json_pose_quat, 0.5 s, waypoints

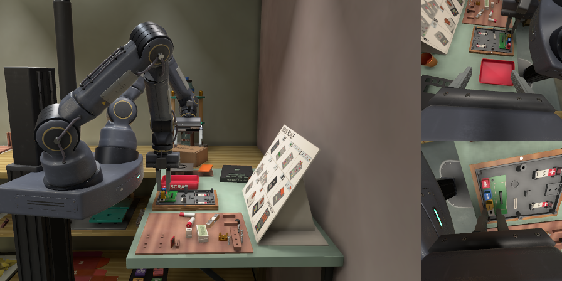R 271 55 58, 0 -1 -100, 99 14 0, 19. L 296 317 159, 14 -69 -71, -98 -20 0, 90. Base. Camera 616 -1023 443, -16 97 -19, 99 17 1
{"right": {"position": [0.271, 0.055, 0.058], "rotation": [0.003, 0.655, 0.756, -0.002], "gripper": 0.019}, "left": {"position": [0.296, 0.317, 0.159], "rotation": [0.242, 0.715, -0.584, 0.297], "gripper": 0.090}, "base": [0.000, 0.000, 0.000]}

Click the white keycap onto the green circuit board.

{"right": {"position": [0.340, -0.056, 0.079], "rotation": [0.004, 0.876, 0.483, -0.001], "gripper": 0.023}}
